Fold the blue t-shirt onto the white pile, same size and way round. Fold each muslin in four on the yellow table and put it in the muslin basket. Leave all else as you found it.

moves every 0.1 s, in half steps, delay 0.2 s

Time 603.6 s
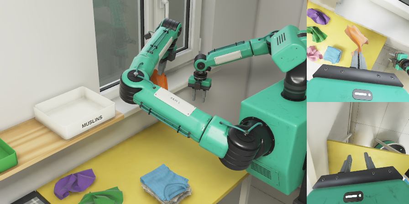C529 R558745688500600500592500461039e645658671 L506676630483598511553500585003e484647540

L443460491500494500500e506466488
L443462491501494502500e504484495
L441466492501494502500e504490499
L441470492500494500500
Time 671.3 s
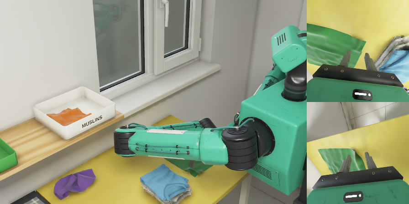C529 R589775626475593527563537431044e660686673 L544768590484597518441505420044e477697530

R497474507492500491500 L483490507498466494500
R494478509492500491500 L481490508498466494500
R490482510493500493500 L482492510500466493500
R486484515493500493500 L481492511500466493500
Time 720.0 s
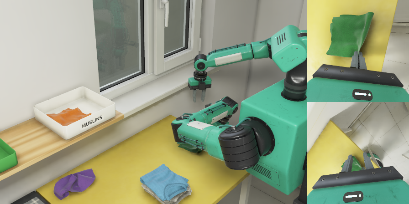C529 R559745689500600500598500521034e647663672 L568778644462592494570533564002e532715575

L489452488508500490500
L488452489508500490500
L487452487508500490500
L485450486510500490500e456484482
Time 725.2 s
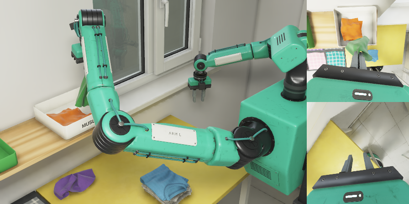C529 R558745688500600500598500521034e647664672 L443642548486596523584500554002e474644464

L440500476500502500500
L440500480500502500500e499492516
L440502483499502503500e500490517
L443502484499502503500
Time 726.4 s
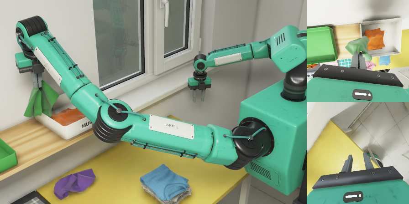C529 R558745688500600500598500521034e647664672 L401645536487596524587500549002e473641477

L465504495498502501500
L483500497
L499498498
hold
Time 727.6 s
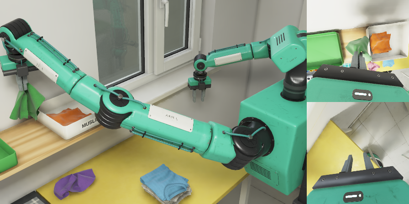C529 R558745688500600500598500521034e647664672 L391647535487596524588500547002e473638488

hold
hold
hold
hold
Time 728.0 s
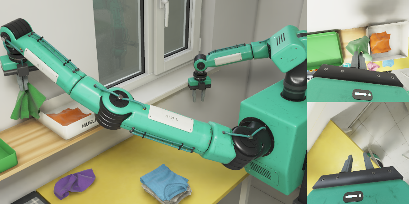C529 R558745688500600500598500521034e647664672 L391647535487596524588500547002e473638488

hold
hold
hold
hold
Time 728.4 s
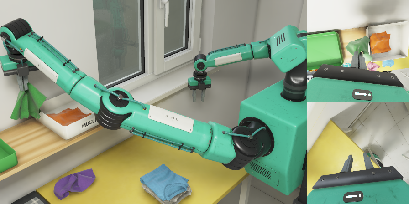C529 R558745688500600500598500521034e647664672 L391647535487596524588500547002e473638488

hold
hold
hold
L504496499498506501500
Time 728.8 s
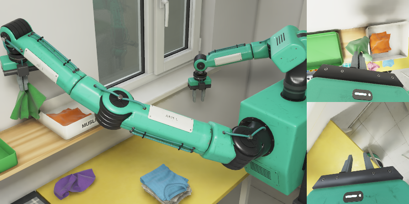C529 R558745688500600500598500521034e647664672 L391647535487596524588500547002e473638488

L503496501495512503500
L502498503491516504500
L502498503489518505500
L502498503489520505500
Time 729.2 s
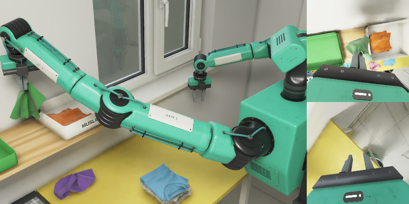C529 R558745688500600500598500521034e647664672 L391647535487596523590502543002e473638489

L502496503489520505500
L502498503487522506500
L502498503487524506500
L501498502486526507500
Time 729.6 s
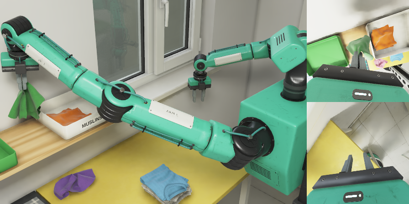C529 R558745688500600500598500521034e647664672 L390647536486598517595508529002e474636494

L501498502485526506500
L501498504485528506500
L502498506484528509500
L502498503484528509500
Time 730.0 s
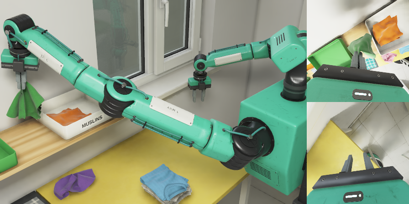C529 R558745688500600500598500521034e647664672 L389647537484598509598515509002e475635500

L500498500486528507500
L499500503485530506500
L501500504485530506500
L502498506486528507500e502498503
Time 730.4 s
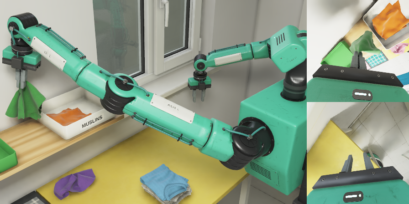C529 R558745688500600500598500521034e647664672 L388647538480598502597520486002e476634502

L502498503484528509500
L503498501486528507500
L501498502487526506500
L499498503487526506500
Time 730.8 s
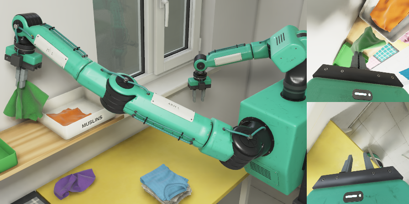C529 R558745688500600500598500521034e647664672 L387647540474596495590522462002e476634501

L501500504486526507500
L501500504487522506500
L501498502489520505500
L501498502489520505500
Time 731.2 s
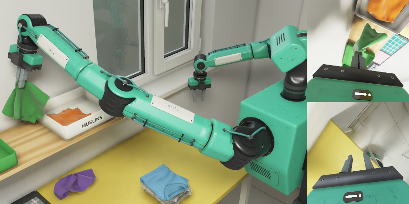C529 R558745688500600500598500521034e647664672 L386647541468594491579522443002e475635498

L501498502491520504500
L501498502491518504500
L501496502492514503500
hold
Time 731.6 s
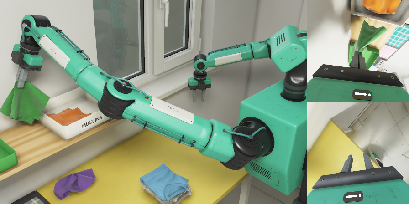C529 R558745688500600500598500521034e647664672 L385647541463592489568519430002e475635497

L504498499498502501500
hold
hold
hold
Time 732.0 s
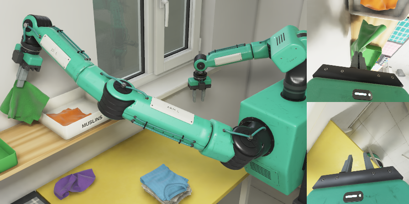C529 R558745688500600500598500521034e647664672 L385647542460591488563517425002e474635496

hold
hold
L505496497
hold
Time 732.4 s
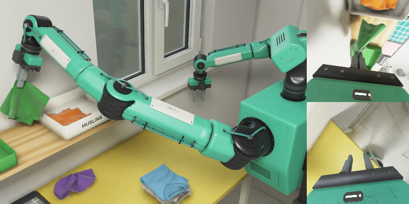C529 R558745688500600500598500521034e647664672 L385647542460591488563517425002e474635496

hold
hold
hold
hold
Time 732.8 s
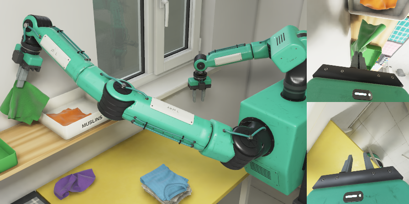C529 R558745688500600500598500521034e647664672 L385647541460591488563517425002e474635496

hold
L505498497499506498500
L507498493497512499500
L510498490496516501500
L512498489494520499500e500498483
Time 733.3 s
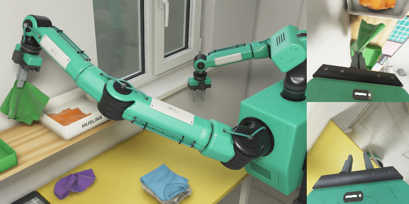C529 R558745688500600500598500521034e647664672 L385647541461591488561516423002e474635495

L512498489493522497500
L514498488492522498500
L515500487492524498500
L514500485492526498500
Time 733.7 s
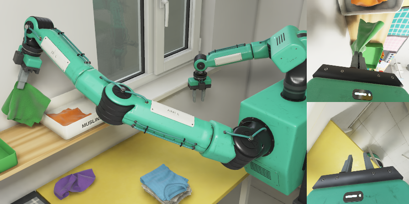C529 R558745688500600500598500521034e647664672 L387647539459591490549513414002e474635489

L516500484492526498500
L518500483492528498500
L518500483493528497500
L519500485493528497500
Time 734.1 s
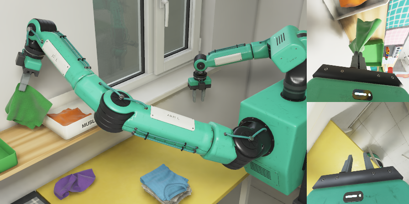C529 R558745688500600500598500521034e647664672 L389648536458590492531506405002e474637482

L519502485492528498500
L520502484496528501500
L521504485498528501500e504510461
L524506486500528500500
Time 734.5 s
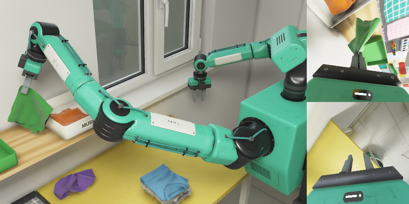C529 R558745688500600500598500521034e647664672 L393648532458590496510501401002e474639474

L525506487501526502500
L525508490501524502500
L523508491500522500500
L522508492500520500500
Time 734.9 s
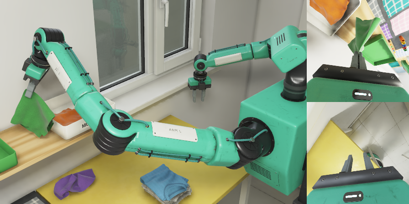C529 R558745688500600500598500521034e647664672 L397650529456590505490501401002e475643464

L522506492499518503500
L520504494499516503500
hold
L506500498
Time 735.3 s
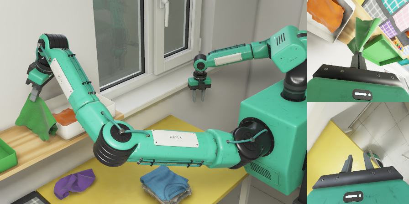C529 R558745688500600500598500521034e647664672 L401652528456589511475500403002e476647457

hold
hold
hold
L504496499
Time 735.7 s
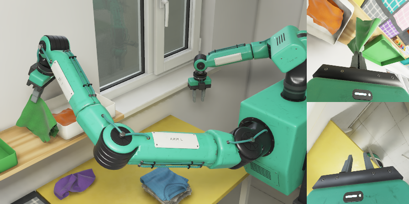C529 R558745688500600500598500521034e647664672 L402653527456589512473500404002e476648455

hold
hold
hold
hold
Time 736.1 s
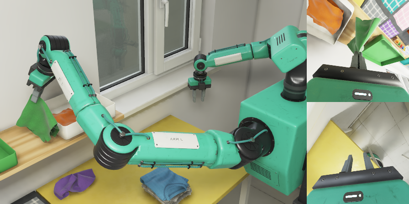C529 R558745688500600500598500521034e647664672 L402653527456589512473500404002e476648455

hold
hold
hold
L503500505
L505504511500502500500
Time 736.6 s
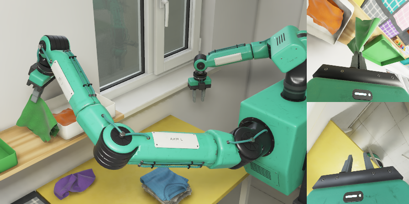C529 R558745688500600500598500521034e647664672 L402653527456589512473500404002e476648455

L506508515
L506508515
L506510515
L506510515500502500500
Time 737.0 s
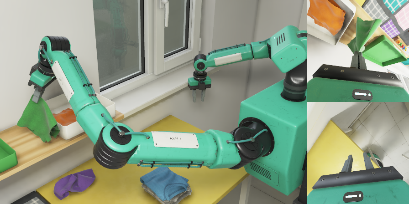C529 R558745688500600500598500521034e647664672 L402655530457589513472500404002e476648456

L505510518
L505512518
L506514520501502502500
L509512520
